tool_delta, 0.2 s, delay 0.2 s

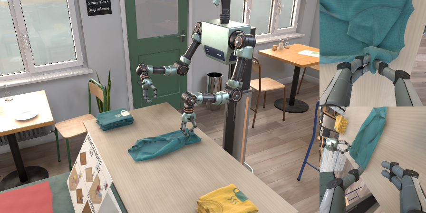R -83 839 1876, 30 69 -66, -69 63 35, 40, tips 0 -29 146, 12 28 147, -12 28 147. L 143 943 1572, -1 100 0, 92 0 39, 1, tips 0 9 143, 12 -9 145, -12 -9 145. Base. Camera 1035, -2 43 90, 100 4 0

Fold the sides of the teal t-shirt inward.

R500500500500500500501t500500500i500500500m500500500 L528498515500500495499t500481490i500516493m500514494 B500500500
